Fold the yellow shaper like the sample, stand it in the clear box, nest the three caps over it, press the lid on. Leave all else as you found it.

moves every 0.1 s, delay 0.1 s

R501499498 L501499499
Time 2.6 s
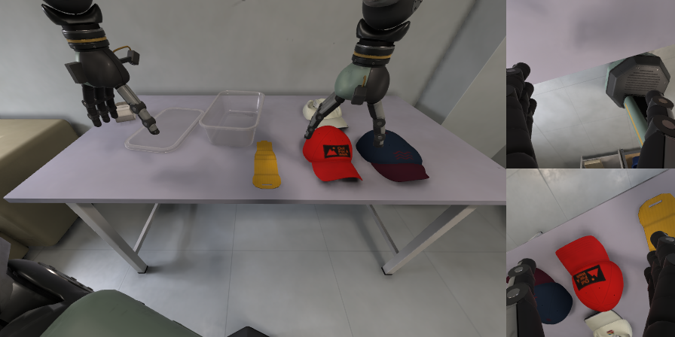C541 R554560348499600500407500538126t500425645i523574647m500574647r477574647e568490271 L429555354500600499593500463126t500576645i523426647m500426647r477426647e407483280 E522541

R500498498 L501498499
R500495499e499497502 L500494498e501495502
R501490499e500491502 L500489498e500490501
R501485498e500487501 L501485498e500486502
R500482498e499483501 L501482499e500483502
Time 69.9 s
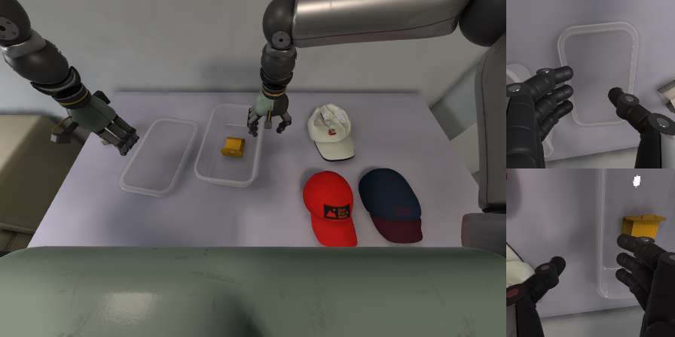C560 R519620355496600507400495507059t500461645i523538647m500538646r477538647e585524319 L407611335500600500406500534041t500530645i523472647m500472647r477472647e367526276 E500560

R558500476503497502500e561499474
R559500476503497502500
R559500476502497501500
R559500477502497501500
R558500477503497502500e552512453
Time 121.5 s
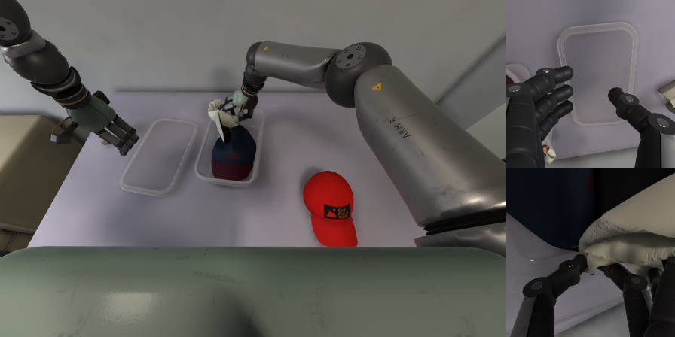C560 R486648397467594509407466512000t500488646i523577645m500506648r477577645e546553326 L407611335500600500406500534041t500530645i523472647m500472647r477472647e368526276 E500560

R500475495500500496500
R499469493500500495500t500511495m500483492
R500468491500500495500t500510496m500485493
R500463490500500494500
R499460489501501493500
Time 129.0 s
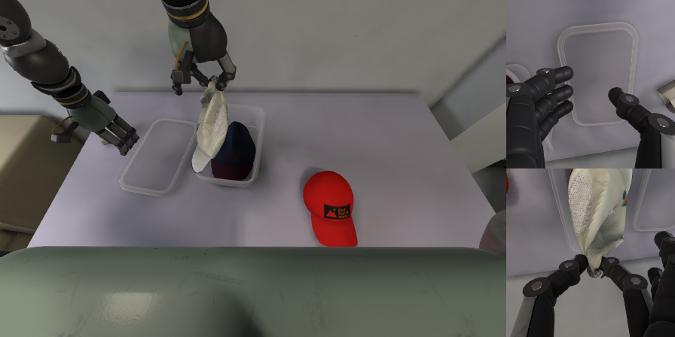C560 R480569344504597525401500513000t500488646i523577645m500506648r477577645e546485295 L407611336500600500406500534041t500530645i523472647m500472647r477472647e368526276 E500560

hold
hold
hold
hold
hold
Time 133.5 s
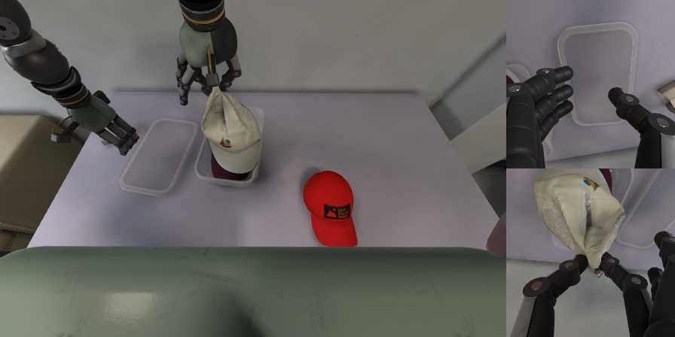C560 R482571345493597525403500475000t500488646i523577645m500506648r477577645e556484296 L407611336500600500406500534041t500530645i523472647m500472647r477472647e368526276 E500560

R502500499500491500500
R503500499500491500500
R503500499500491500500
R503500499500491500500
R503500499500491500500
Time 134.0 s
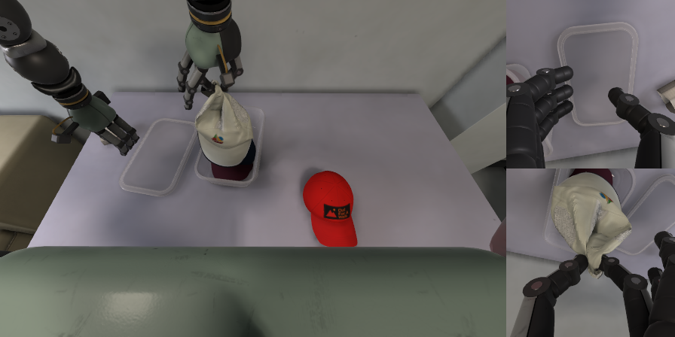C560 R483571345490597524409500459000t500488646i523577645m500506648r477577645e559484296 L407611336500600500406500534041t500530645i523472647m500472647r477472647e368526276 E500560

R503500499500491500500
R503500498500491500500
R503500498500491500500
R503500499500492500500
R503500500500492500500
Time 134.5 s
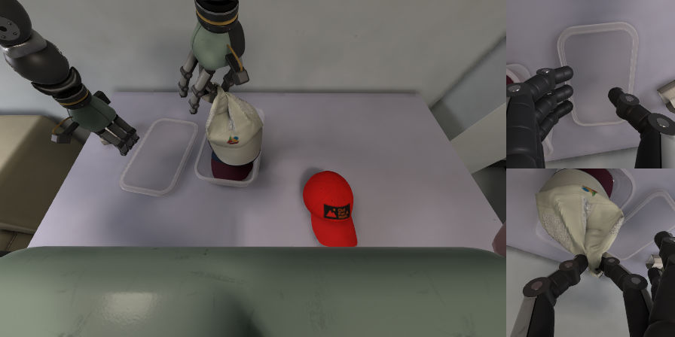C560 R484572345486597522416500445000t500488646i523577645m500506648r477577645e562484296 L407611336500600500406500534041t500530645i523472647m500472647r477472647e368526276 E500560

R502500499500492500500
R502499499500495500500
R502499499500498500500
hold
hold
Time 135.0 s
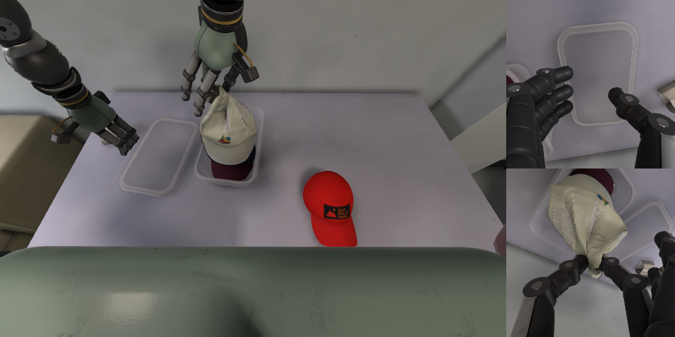C560 R484572345484597520423500437000t500488646i523577645m500506648r477577645e564485297 L407611336500600500406500534041t500530645i523472647m500472647r477472647e368526276 E500560

hold
hold
hold
hold
hold
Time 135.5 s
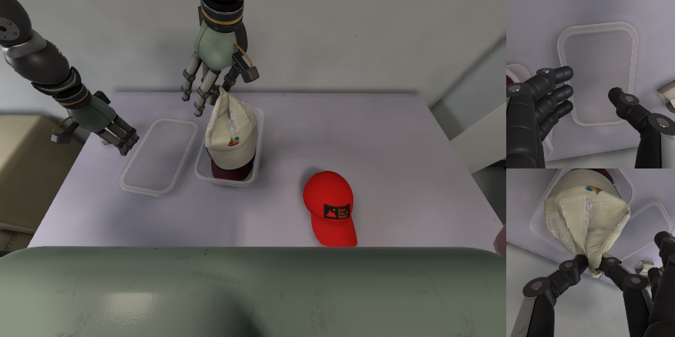C560 R484572345484597520423500437000t500488646i523577645m500506648r477577645e564485297 L407611336500600500406500534041t500530645i523472647m500472647r477472647e368526276 E500560

hold
hold
hold
hold
hold
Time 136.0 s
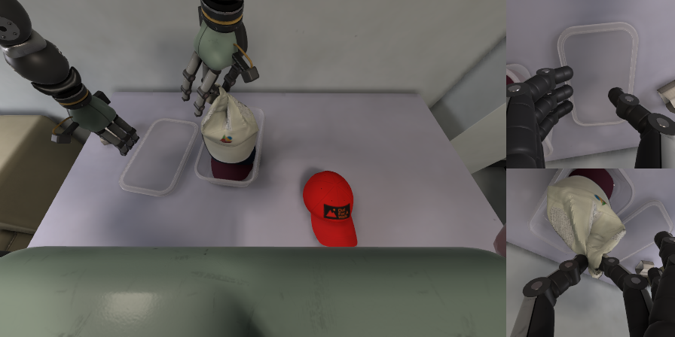C560 R484572345484597520423500437000t500488646i523577645m500506648r477577645e564485297 L407611336500600500406500534041t500530645i523472647m500472647r477472647e368526276 E500560

hold
hold
hold
hold
hold
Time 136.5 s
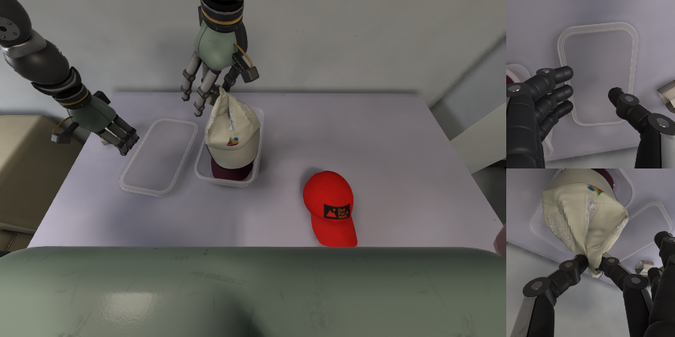C560 R484572345484597520423500437000t500488646i523577645m500506648r477577645e564485297 L407611336500600500406500534041t500530645i523472647m500472647r477472647e368526276 E500560

hold
hold
hold
hold
hold
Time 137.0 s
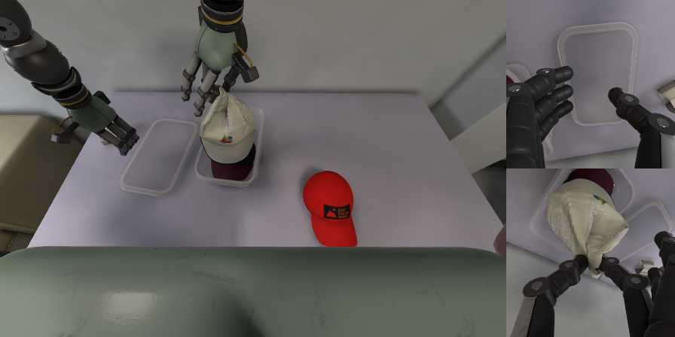C560 R484572345484597520423500437000t500488646i523577645m500506648r477577645e564485297 L407611336500600500406500534041t500530645i523472647m500472647r477472647e368526276 E500560

hold
hold
hold
hold
hold
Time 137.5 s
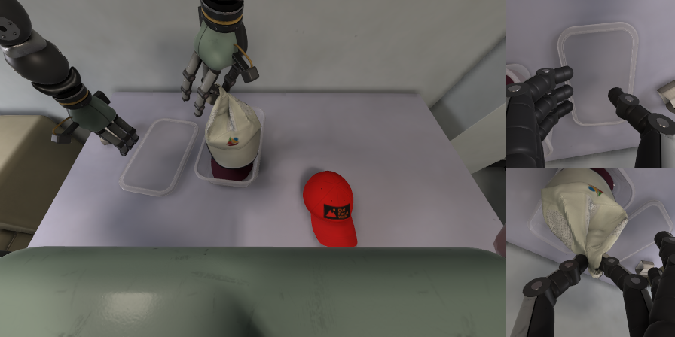C560 R484572345484597520423500437000t500488646i523577645m500506648r477577645e564485297 L407611336500600500406500534041t500530645i523472647m500472647r477472647e368526276 E500560

hold
hold
hold
hold
hold
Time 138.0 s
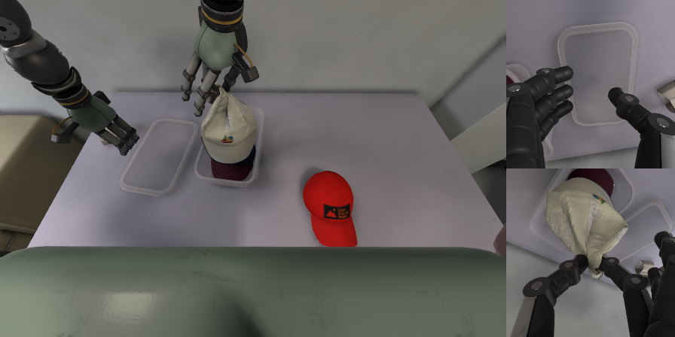C560 R484572345484597520423500437000t500488646i523577645m500506648r477577645e564485297 L407611336500600500406500534041t500530645i523472647m500472647r477472647e368526276 E500560

hold
hold
hold
hold
hold
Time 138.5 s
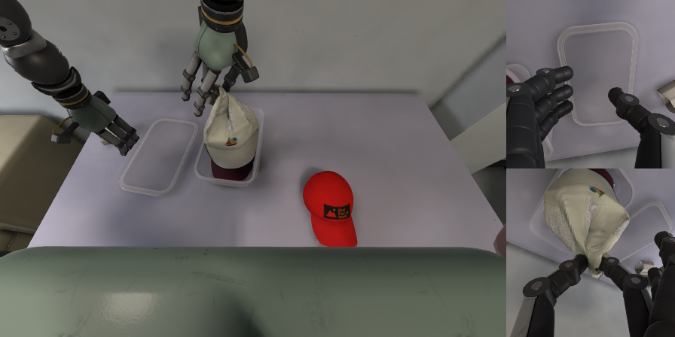C560 R484572345484597520423500437000t500488646i523577645m500506648r477577645e564485297 L407611336500600500406500534041t500530645i523472647m500472647r477472647e368526276 E500560

hold
hold
hold
hold
hold
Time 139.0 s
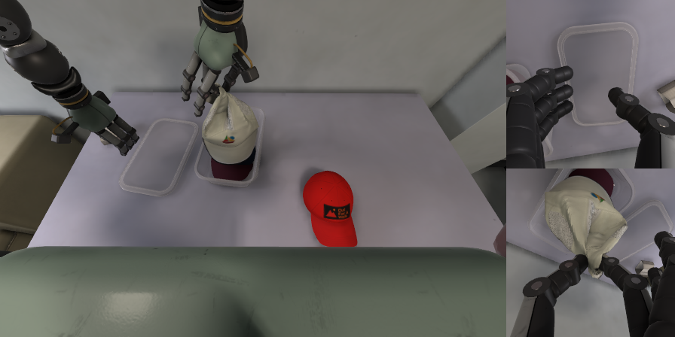C560 R484572345484597520423500437000t500488646i523577645m500506648r477577645e564485297 L407611336500600500406500534041t500530645i523472647m500472647r477472647e368526276 E500560

hold
hold
hold
hold
hold
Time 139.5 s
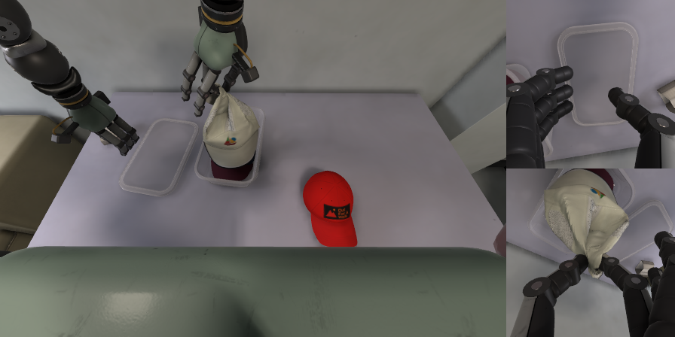C560 R484572345484597520423500437000t500488646i523577645m500506648r477577645e564485297 L407611336500600500406500534041t500530645i523472647m500472647r477472647e368526276 E500560

hold
R499506495499503500500
R496512492499507499500e489503504
R495515491498508499500e486504504
R495516491498508499500
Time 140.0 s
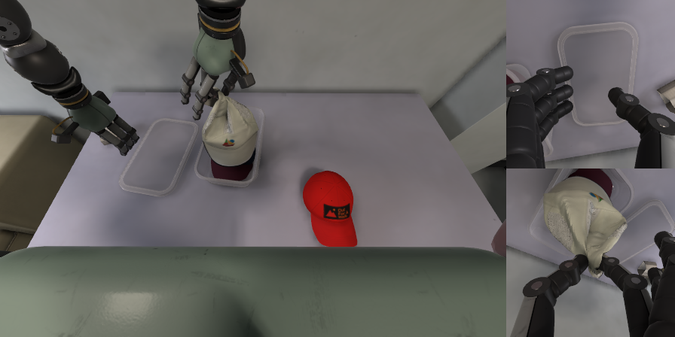C560 R483575343485597520420500441000t500488646i523577645m500506648r477577645e562485297 L407611336500600500406500534041t500530645i523472647m500472647r477472647e368526276 E500560

R497515492499508499500
R498514493499507499500
R498515495498505499500
R499516497498504499500
R500515499498504499500
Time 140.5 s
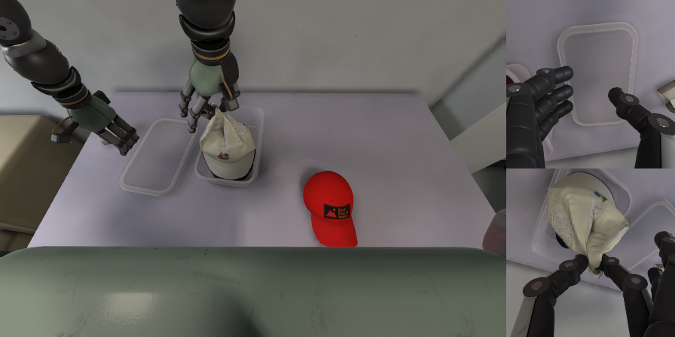C560 R481584340490598518412500452000t500488646i523577645m500506648r477577645e556488301 L407611336500600500406500534041t500530645i523472647m500472647r477472647e368526276 E500560

R500515500497503499500
R501514501497503499500
R501512504498502499500
R502509509498502499500
R503507512497502499500
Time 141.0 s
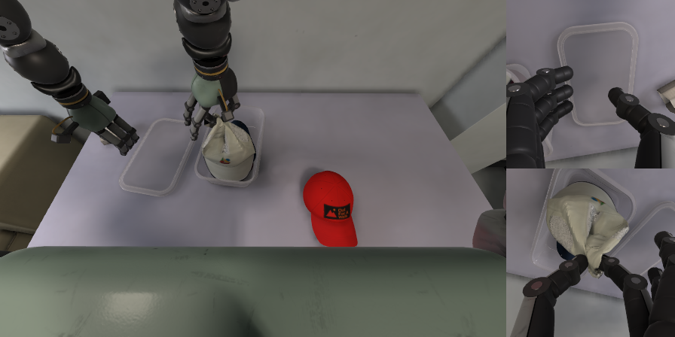C560 R481592341494599514410500457000t500488646i523577645m500506648r477577645e552493305 L407611336500600500406500534041t500530645i523472647m500472647r477472647e368526276 E500560

R502504508
hold
hold
hold
hold
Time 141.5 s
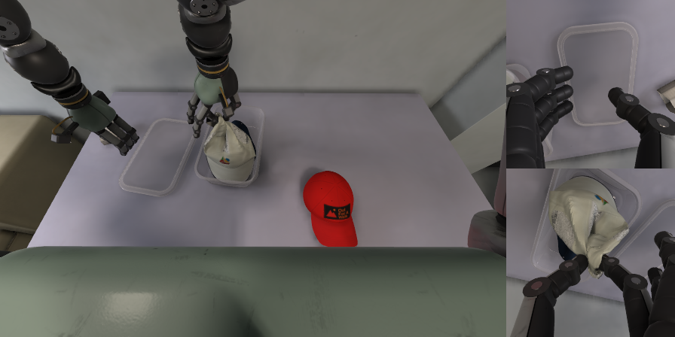C560 R481594344495599511409500459000t500488646i523577645m500506648r477577645e551496306 L407611336500600500406500534041t500530645i523472647m500472647r477472647e368526276 E500560

hold
hold
hold
hold
hold
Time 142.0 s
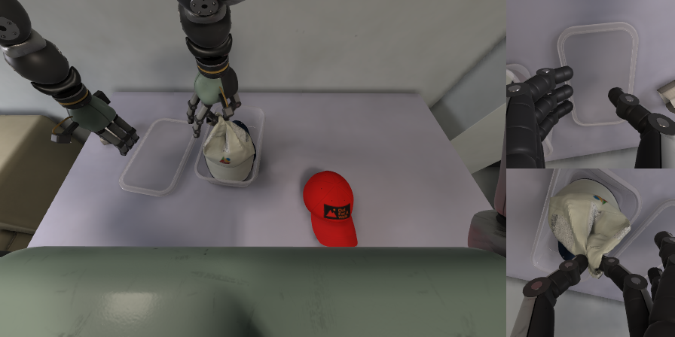C560 R481594345495599511409500459000t500488646i523577645m500506648r477577645e551496306 L407611336500600500406500534041t500530645i523472647m500472647r477472647e368526276 E500560

hold
hold
hold
hold
hold
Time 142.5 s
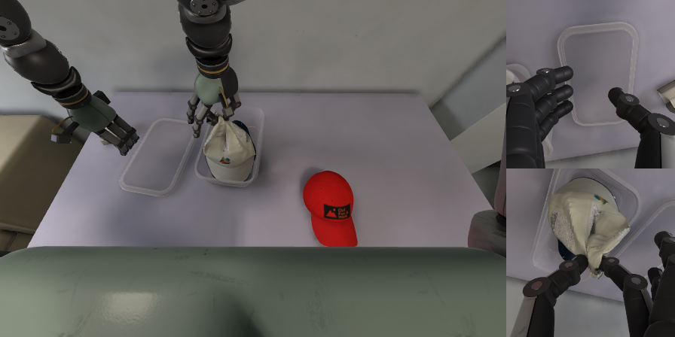C560 R481594345495599511409500459000t500488646i523577645m500506648r477577645e551496306 L407611336500600500406500534041t500530645i523472647m500472647r477472647e368526276 E500560

hold
hold
hold
R503504511498502499500e491505503
R504509524496504498500e485512506
R504512529496505498500e483517509
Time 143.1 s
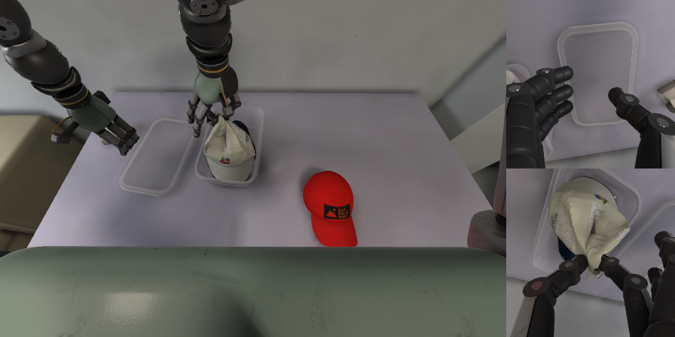C560 R481595347496599510408500460000t500488646i523577645m500506648r477577645e550496307 L407611336500600500406500534041t500530645i523472647m500472647r477472647e368526276 E500560

R504513528496505499500e484518510
R505514528496505501500e486520511
R505515527496506502500
R505516526496507502500
R504517526497506502500
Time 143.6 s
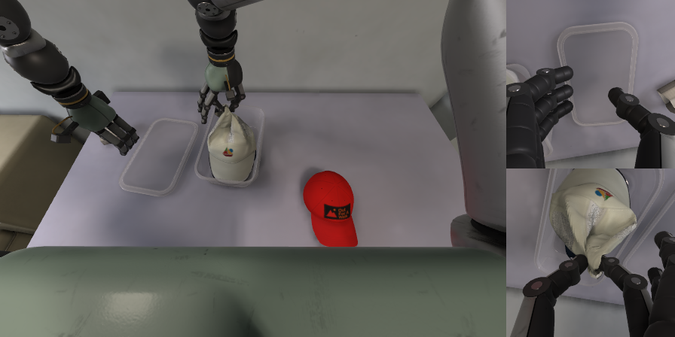C560 R483603363497600502405498469000t500488646i523577645m500506648r477577645e542506312 L407611336500600500406500534041t500530645i523472647m500472647r477472647e368526276 E500560

R503519525498507504500
R504521524499508505500e500532515
R504522523500508506500
R504523522500508506500
R504524520500508505500
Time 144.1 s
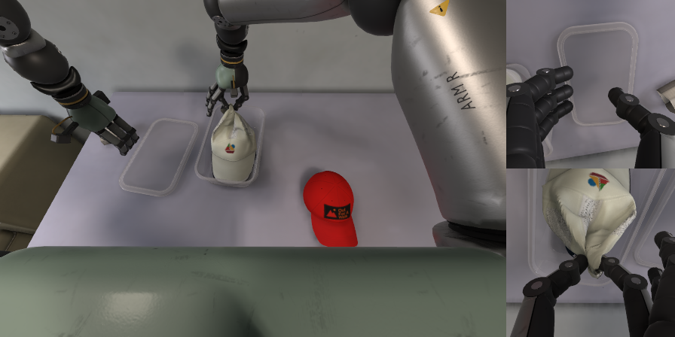C560 R485615377489599498402489483000t500488646i523577645m500506648r477577645e541521319 L407611336500600500406500534041t500530645i523472647m500472647r477472647e368526276 E500560

R503525518500508505500
R502526517500508505500
R502526516500508505500
R502526514501507506500
R503526512501507506500
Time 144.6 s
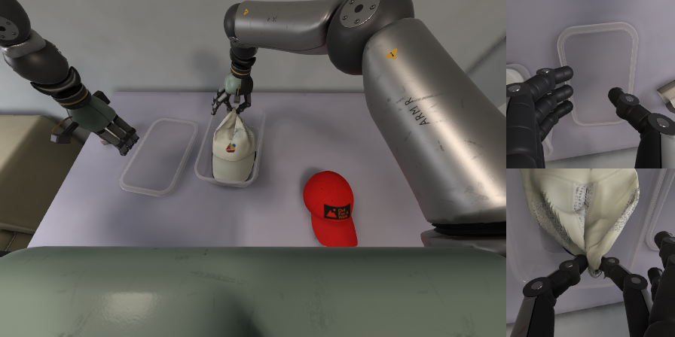C560 R486630388480598499402480499000t500488646i523577645m500506648r477577645e540537323 L407611335500600500406500534041t500530645i523472647m500472647r477472647e368526276 E500560

R503524510501507505500
R502522508501506505500
R502519505501505505500
R502517503501505504500
R502509501
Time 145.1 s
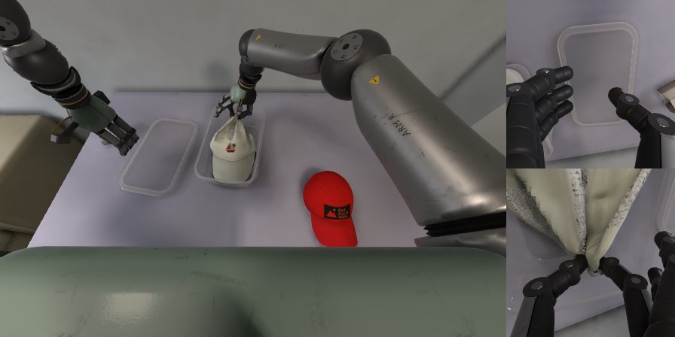C560 R486643394471596503405471510000t500488646i523577645m500506648r477577645e543549325 L407611335500600500406500534041t500530645i523472647m500472647r477472647e368526276 E500560

hold
hold
hold
hold
hold
R501505499500501502500
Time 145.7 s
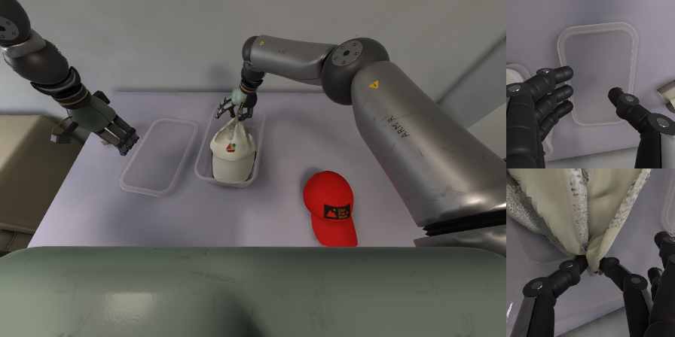C560 R486646394469595504406469512000t500488646i523577645m500506648r477577645e544551325 L407611335500600500406500534041t500530645i523472647m500472647r477472647e368526276 E500560

R502510500500501504500i500501500
R502507500t500503497i500507497m500493495r500507497
R502502499t500491499i500514492m500509498r500517491
Rt500483499i500518489m500520499r500519489
Rt500482500i500517489m500523500r500516490
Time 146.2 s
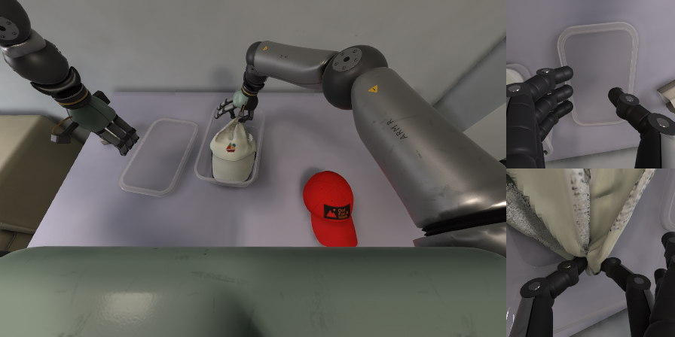C560 R486649395466594504407466513006t500486645i523586641m500509646r477588640e545554325 L407611335500600500406500534041t500530645i523472647m500472647r477472647e368526276 E500560

Rt500487500i500514490m500516500r500511491
Rm500507500
Ri500503497r500504496
Rt500499500
Rr500504496
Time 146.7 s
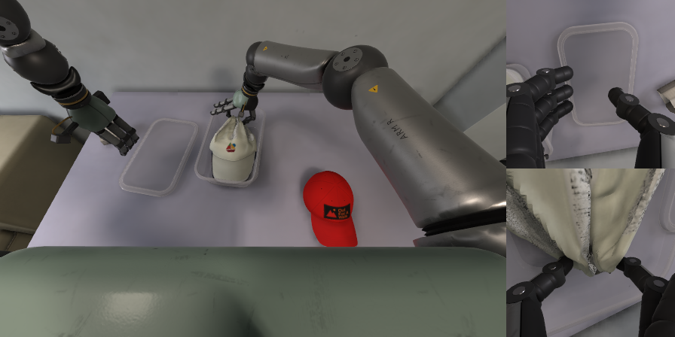C560 R486649395466594504407466513040t500470645i523602630m500528647r477599632e545554325 L407611335500600500406500534041t500530645i523472647m500472647r477472647e368526276 E500560

hold
hold
R501483498t500497500m500503500
R502466497t500493500m500507500
R506455494t500491500m500509500
R509452489500499500500e521462500
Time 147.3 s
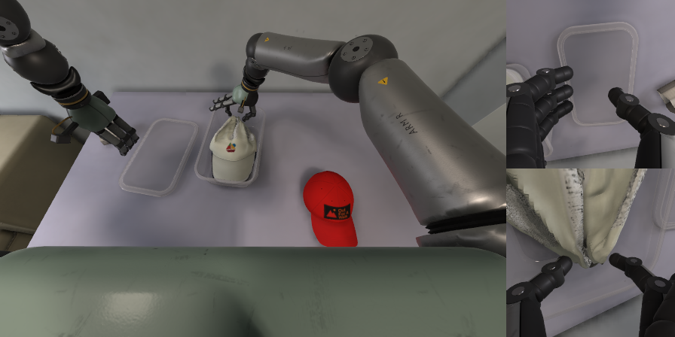C560 R487642395466594505407466513045t500468645i523602629m500531647r477599633e548549325 L407611335500600500406500534041t500530645i523472647m500472647r477472647e368526275 E500560

R516456483500499499500
R523464476500499498500
R531477468499498497500
R538491462499497495500
R541498458499496494500
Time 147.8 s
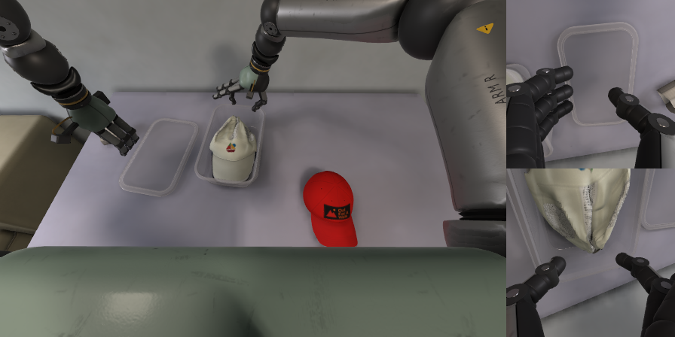C560 R499621382470595504405470510058t500461645i523602629m500537647r477599633e572527323 L407611335500600500406500534041t500530645i523472647m500472647r477472647e368526276 E500560

R542500457499496494500
R543500456499496493500r500504496e536485486
R542499457499496493500e532484484
R541499457499497494500e532488483
R542500457499497494500e532491482
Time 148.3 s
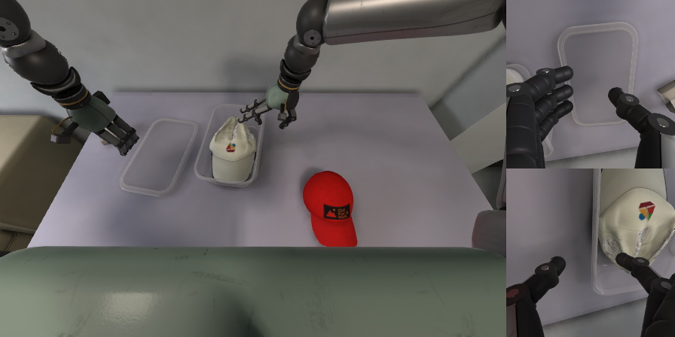C560 R519620361480598502402480504058t500461645i523602629m500537647r477599633e589520316 L407611336500600500406500534041t500530645i523472647m500472647r477472647e368526276 E500560

R542500457499496494500r500504496e530492481
R542500457499496494500e530493480
R542500457500497493500e529494479
R543500457500497493500e528496477
R541500457499497494500r500504496e531506477
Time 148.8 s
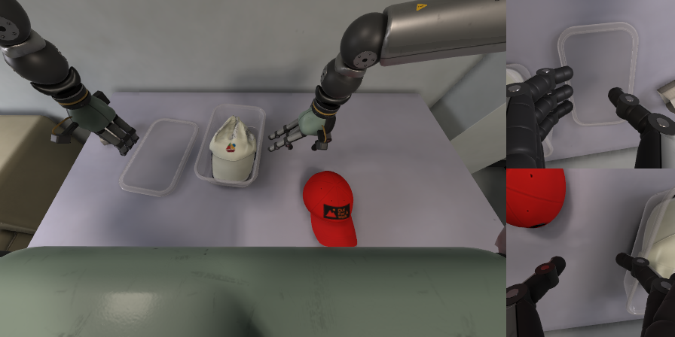C560 R544621336492600501400492497058t500461645i523602629m500537647r477598633e611516302 L407611336500600500406500534041t500530645i523472647m500472647r477472647e367526276 E500560

R542501457499497494500e533513476
R543505457499498495500e536513471
R541509459
R529508470500499499500r500506494
R518505481
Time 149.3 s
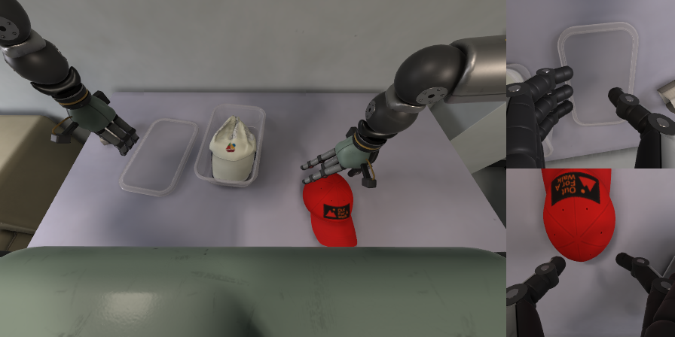C560 R565623315500600500400500494058t500461645i523602629m500537647r477598633e627522288 L407611336500600500406500534041t500530645i523472647m500472647r477472647e367526276 E500560

R508502491r500504496
Rr500504496
hold
Rr500504496
hold
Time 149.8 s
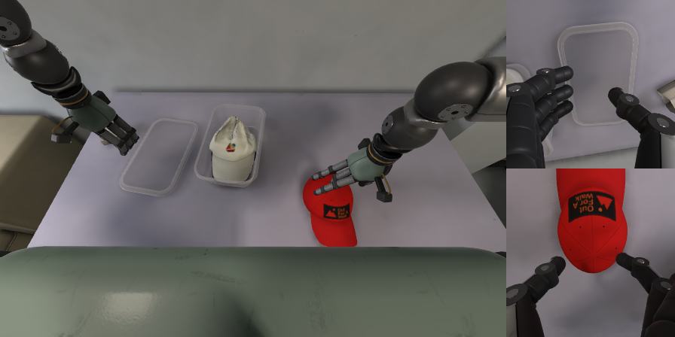C560 R570624310500600500400500493058t500461645i523602629m500537647r477598633e632525283 L407611336500600500406500534041t500530645i523472647m500472647r477472647e368526276 E500560

hold
hold
R499500500r500504496
hold
hold
hold
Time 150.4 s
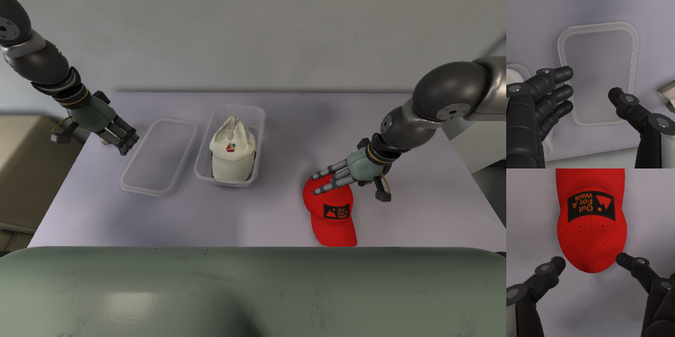C560 R569624310500600500400500493058t500461645i523602629m500537647r477598633e631525284 L407611336500600500406500534041t500530645i523472647m500472647r477472647e367526276 E500560

R500518498r500504496
R500536497
R500541497e499528515
R500539498e500533512
R500534499r500504496e501532508
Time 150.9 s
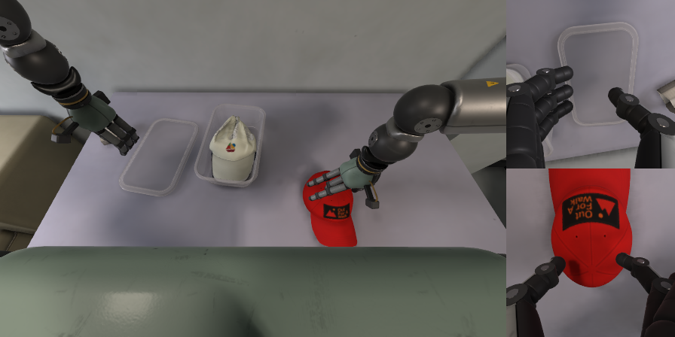C560 R569637310500600500400500493058t500461645i523602629m500537647r477598633e631532288 L407611336500600500406500534041t500530645i523472647m500472647r477472647e368526276 E500560

R500532499e501528506
R500531499500500501500e499527505
R500532499
R500531499
R500527499r500504496e498523502 Le501500502
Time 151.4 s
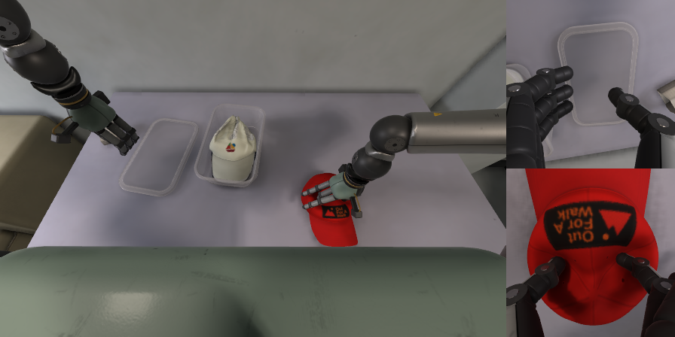C560 R569655310500600500400500493059t500461645i523602629m500538647r477597634e631547292 L407611336500600500406500534041t500530645i523472647m500472647r477472647e367526276 E500560

R500521499e500520500
R501515499r500505496e499511501
R501508499t500503500m500496500e498506501
Rt500507499i500496503m500490499r500502498
R501505499t500513498i500494505m500481497r500497502
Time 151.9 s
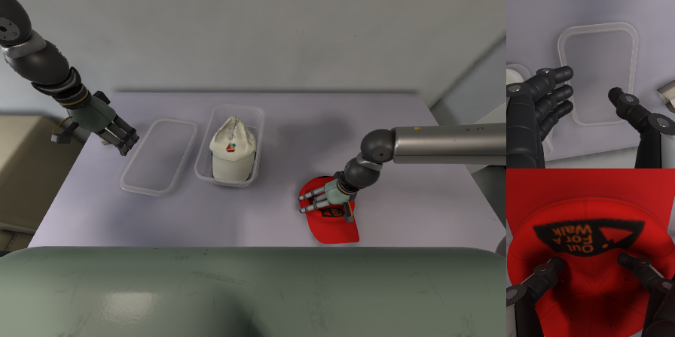C560 R569665310500600500400500493061t500460645i523602629m500538646r477600631e630555293 L407611336500600500406500534041t500530645i523472647m500472647r477472647e368526277 E500560

Rt500518497i500494505m500474495r500494505
Rt500519497i500494505m500477495r500494505
Rt500518497i500494505m500482495r500495503
Rt500516497i500493505m500486496r500496503
R500503498t500513498i500493504m500489498r500497502
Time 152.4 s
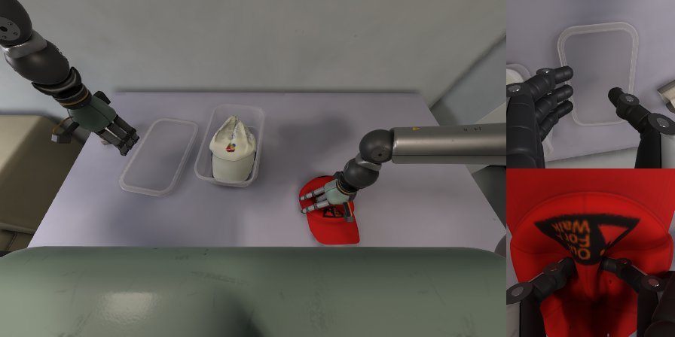C560 R569665310501600500400501493020t500476642i523594636m500514641r477592638e630555293 L407611336500600500406500534041t500530645i523472647m500472647r477472647e368526276 E500560

Rt500511498i500493504m500491498r500495503
Rt500509499i500493504m500492498r500497502
R500495499t500509499i500493504m500491498r500497502
R500485499i500493504r500497501
R499475499t500508498i500494503m500490497r500499501
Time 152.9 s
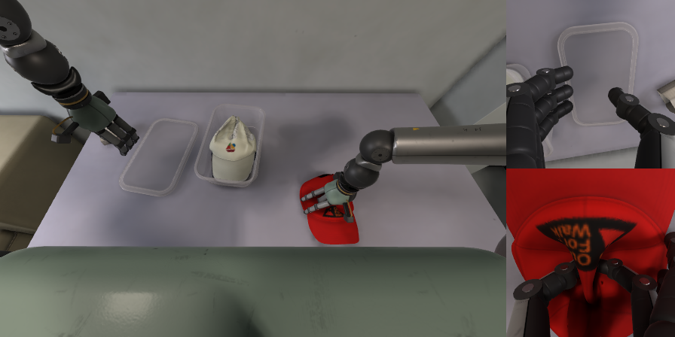C560 R569665310500600500400500493000t500488641i523584642m500505640r477588641e630555293 L407611336500600500406500534041t500530645i523472647m500472647r477472647e367526276 E500560

R497468500t500509498m500489496r500499500
R495461501t500510497m500488495r500498501
R493454503r500502499e497474502
R493451504t500511496i500499500m500486494e495471502
R492450504e494464501
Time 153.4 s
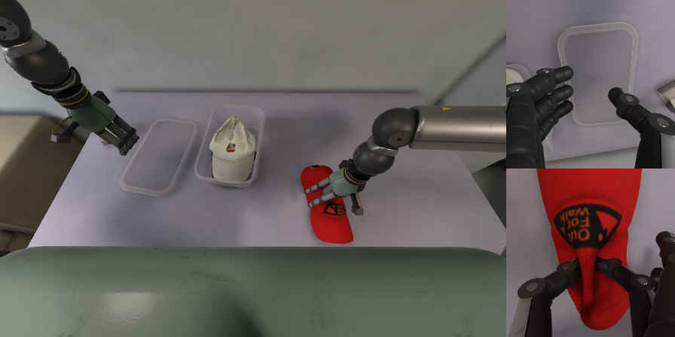C560 R567646310500600500400500493000t500489642i523578645m500506642r477582644e631546291 L407611336500600500406500534041t500530645i523472647m500472647r477472647e367526276 E500560

R492450503e490457500
R492450504500500499500t500512495m500485493e491456498
R490452504e488459497
R488456505e487463497
R481462510499501500500e481469505
